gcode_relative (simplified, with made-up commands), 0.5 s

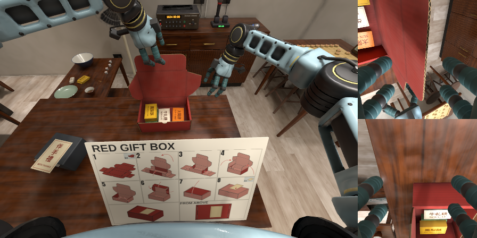R 619 -147 135, -2 31 -95, -100 -6 0, 74, tips 18 -45 131, 19 45 131, -19 45 131, -19 -45 131. L 592 74 307, 50 -22 -84, 87 5 50, 54, tips 19 35 131, 19 -36 131, -19 -35 131, -19 35 131. Base. Head 0 53. Camera 129 0 544, 60 0 -80, 0 -100 0

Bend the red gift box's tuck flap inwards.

T1 G91 G1 X0.0 Y0.0 Z0.0 A0.0 B0.0 C0.0 S74.2
T2 G91 G1 X16.3 Y0.7 Z-28.4 A0.0 B0.0 C0.0 S38.0
T2 M100 (thumb) 0.0 -8.1 0.1
T2 M100 (index) 0.0 7.0 0.1
T2 M100 (middle) 0.0 7.1 0.1
T2 M100 (ring) 0.0 -7.1 0.1
